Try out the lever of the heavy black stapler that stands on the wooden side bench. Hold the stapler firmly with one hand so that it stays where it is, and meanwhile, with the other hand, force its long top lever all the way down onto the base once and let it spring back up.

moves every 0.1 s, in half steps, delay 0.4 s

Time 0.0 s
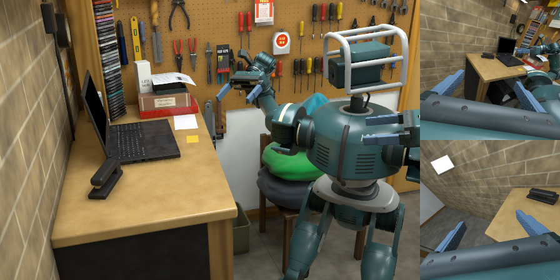C524 R513603551444537426424511564110e551632648 L588598469410520538539499592110e650660435

hold
R500496500 L500494500
R500484500e500482500 L500482500e500482500
R500468500e500466500 L500468500e500468502
R500454500e500454500 L500456500e500456500
R500446500e498448500 L500448500e498448496
R500452500e498454500 L500452500e498452498
R500456500e500456500 L500456500e500456500
R500458500e500458500 L500458500e500458500
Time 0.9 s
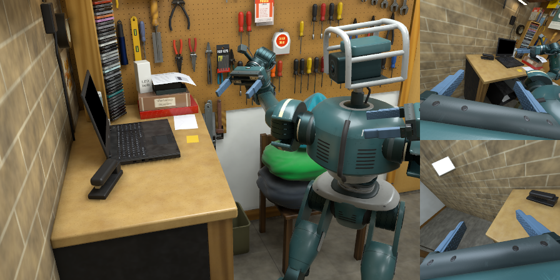C524 R513598551444537426424511564110e550628648 L588593469410520538539499592110e650656435

R500458500e500458500 L500458500e500458500
R500464500e502464500 L500464500e502464502
R500476500e502476502 L500476500e504476504
hold
hold
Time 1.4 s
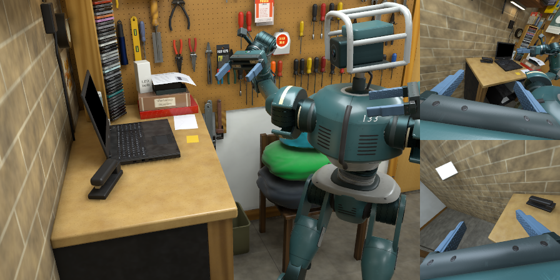C524 R513585551444537426424511564110e550615648 L588580469410520538539499592110e650643435

hold
hold
hold
R478510498504498498500e468508498 L483510507500500498500
R454522499508494497500e440518492 L465522511498500496500
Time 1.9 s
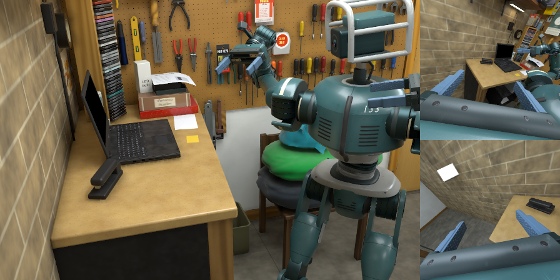C524 R513581551444537426424511564110e551610648 L588576469410520538539499592110e651638436

R430534497512492497500e417530484 L445536516498500496500
R418542498516492497500e431524483 L434542519496498494487
R412546496516490495500 L430546523496498494500
R410548497518490495497 L432546523496498494474
R410548499518490495500 L432546523498498494500
R410548497518490495500 L432546521498498494476
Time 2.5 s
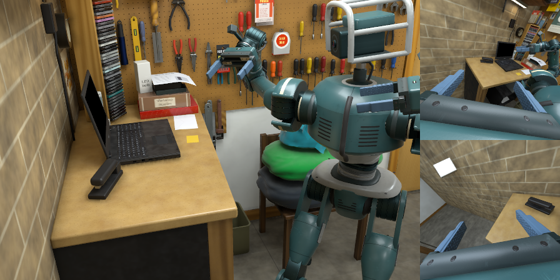C524 R504585551447542426422509561110e539613646 L581580471410523538538499592110e648640436

R410550499518488495500 L430548523496498494500
R412552500518488495500 L430546521497500492477e459514517
R412552500518490495500 L430546521497500492500
R412554498520490495500 L430548523496498494477
R412556500520488495497 L430546521496498494500
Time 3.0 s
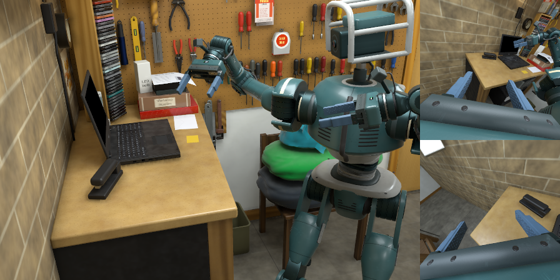C524 R480598550457556429416504554107e529613643 L562593477411529536537499593072e639644439

R414556502521488493500e443498460 L432544521498498494476
R416556500521488493500 L430546523498498494500
R418556500520488495500 L430546521496498494476
R418560500522486496500 L432546521496498494500
R418560500523486494500 L432546521496498494500
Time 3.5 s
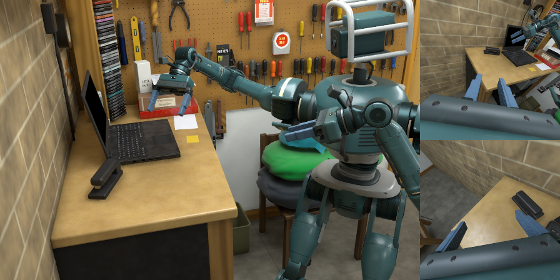C524 R456612550469570436410500544104e516609636 L543606483413536534536500593033e629647444

R420560500523488494497 L432546521498498494500
R420562502522486496500 L432546521498498494500
R420566502524486496500 L430546523496498494500
R426566503525486494500 L432542521496498494500
R438558501520488495500 L443538518498500494500
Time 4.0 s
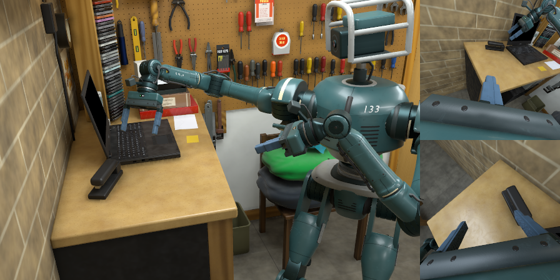C524 R434628550482583448405499531104e500610621 L523618490415542531535500594000e618648450

R452544502516490497500 L457530513498500496500
R464532503514492497500 L469520510498498498500e478500520
R474522500510496499500 L477512506e485502517
R486510501506498500500 L488508503
hold
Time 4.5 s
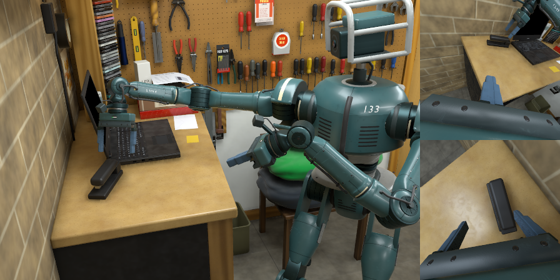C524 R414646551493593464402500518101e485615596 L505630496418548530534500594000e608647457

hold
L502500500500500498500
hold
R500500500 L500498500
R500504500
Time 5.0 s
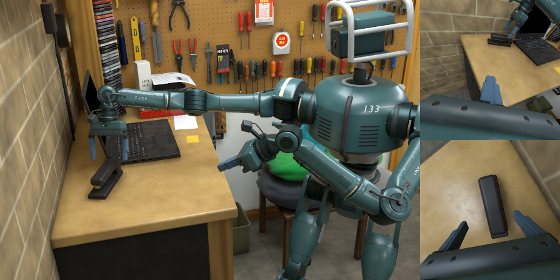C524 R408651551497596471401500513101e482613582 L500634497418549529533500594000e605647461

R494520504
R487538507500500500496
R486556503
R488564499500500500494
R492556497
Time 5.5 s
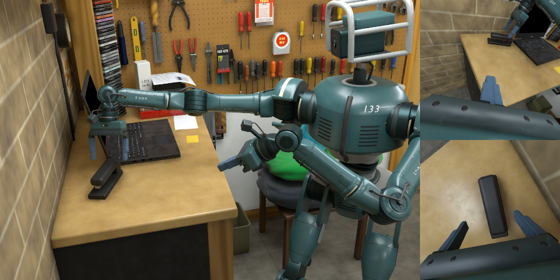C524 R408651551496596471401500513101e482613582 L500634497418550529533500594000e604647461

R496544496500500500497
R498532494
R498522496
hold
hold
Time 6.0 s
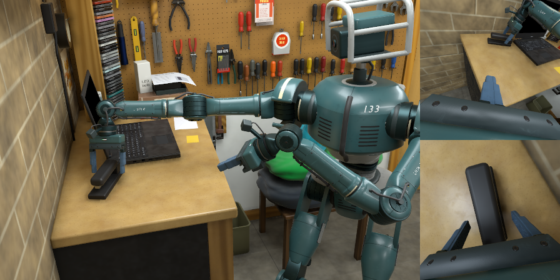C524 R405665552497596471401500513091e482617577 L500634497418550529533500594000e604647461

R500500500
hold
R500500500500500500460
R500500500500500500460
R500500500500500500462
hold
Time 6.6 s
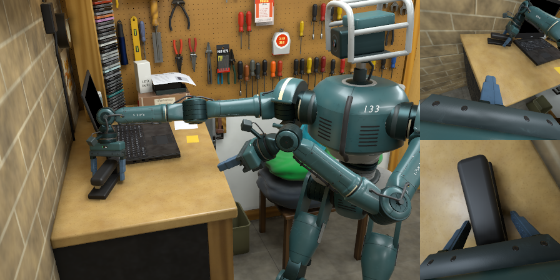C524 R405670551496596471401500513088e482618575 L500634497418550529533500594000e604647461

hold
hold
hold
R512500495
R527498490
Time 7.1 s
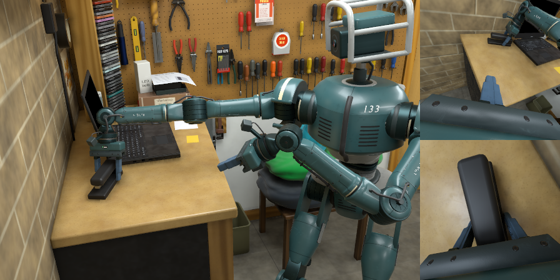C524 R405670551496596471401500513060e482618575 L500634497418550529533500594000e604647461

R547498487500500502500
R562498480
R578498476
R588498470
R597498469
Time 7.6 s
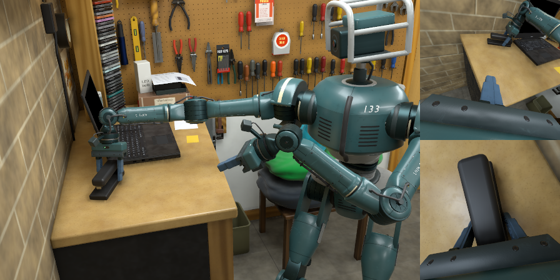C524 R408670550496596472401500513060e483621583 L500634497418550529533500594000e604647461

R601498469
R601498467
R597498467
R597498467
R595498469e512488521 L498500500
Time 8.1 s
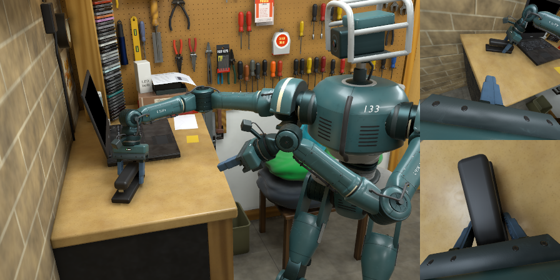C524 R429670543495596472401499514060e490617606 L500634497418550529533500594000e604647461

R597498469e511492517 L486504505
R597498469498498500500e507496511 L467510512
R594498471e504496502 L449526516
R597498467 L438542520e472486522
R588498470 L453550515e483490513
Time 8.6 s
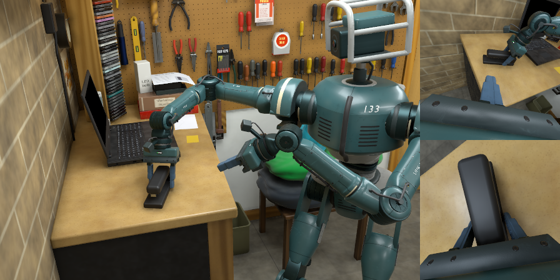C524 R456670534496596472401500514060e495610615 L500634497418550529533500594000e604647461

R574498475 L473548508
R555498482 L488542503
R539498487 L494534502
R519498493 L498518500
R506498496
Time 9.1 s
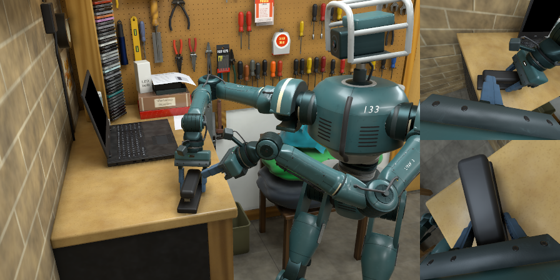C524 R481670526496596472401500513060e495610615 L488642501419550529533500594000e598644466

hold
L502500500
hold
hold
R500496500
hold
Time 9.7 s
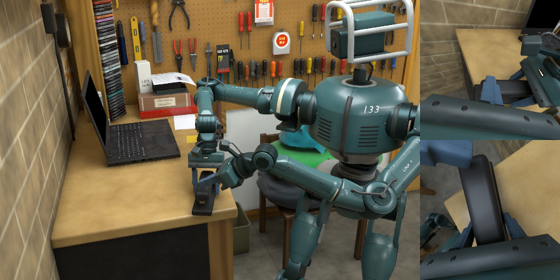C524 R490670523496596471401500513060e494611613 L486649502418550529533500594000e599647468

hold
L500510500
L500522500
L500530500
L500530500
L502534500
L502538498
L500542498
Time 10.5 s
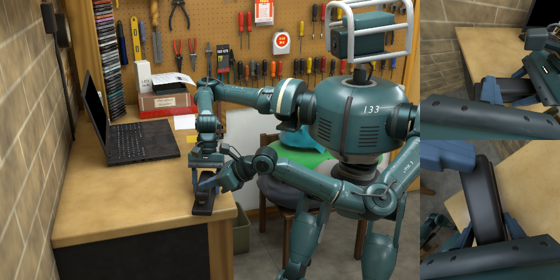C524 R490670523496596471401500513060e494611613 L486652502418550529533499594000e599648468

L500544498
L502546498
L502550498497500492500
hold
hold
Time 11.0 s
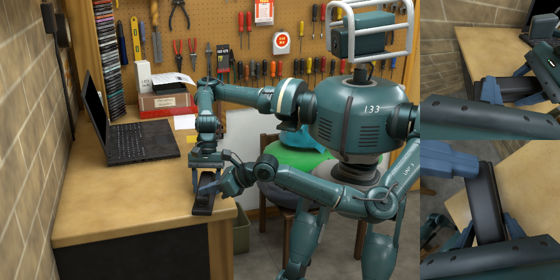C524 R490670523497596471401501514060e494611613 L486656502417547529533500594000e601651468

L500532498
L500512498
L500488498
L504468496499500490510
L515454493497498492507
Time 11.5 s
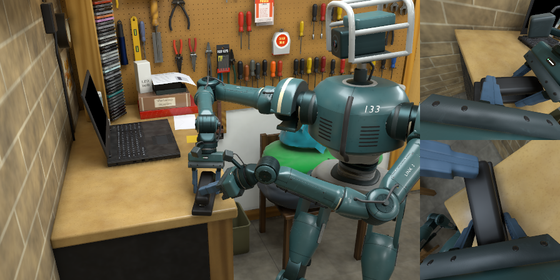C524 R490670523497596471401501514060e494611613 L486656502415544529533501594000e602653468

L529440488495498492537
L554438480489494485500
R498496500 L570442475485492481540
R486496505 L583446468485492481540
R471496510 L587456466487492481540
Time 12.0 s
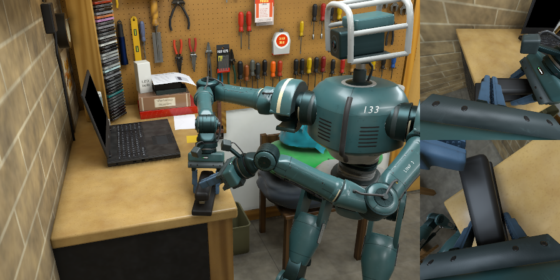C524 R490670523496596471401500513060e494611614 L488647501418551528532501595004e599647466

R451496516 L591462465487492481540e529470462
R434496521 L591466467487494483540
R418496528 L580474472491496487540
R409498531 L562482478493496489540
R401496533 L547488483495498492540
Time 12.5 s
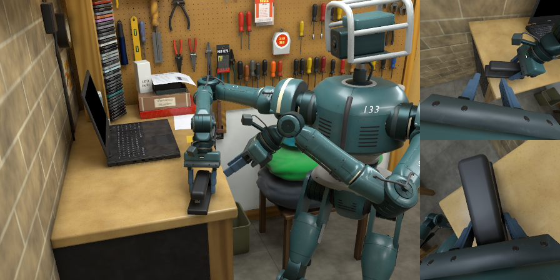C524 R485670524496596471401500513060e495611614 L508633493426566515526508596048e604636455

R403496531 L533492488
R406496529 L517496493498500498500
R403496531
R403496533
R405496531
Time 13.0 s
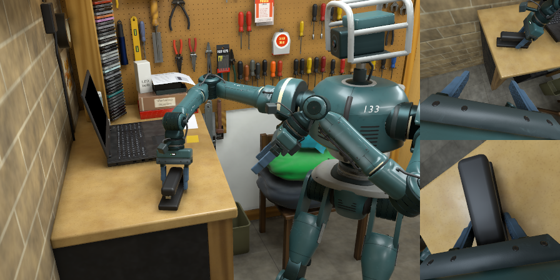C524 R462670532497596471401501513060e496609616 L526627487433573507524513596093e611631448

R406496529
R401496531 L502500500
R403496531
R405496531
R418496526502502500500
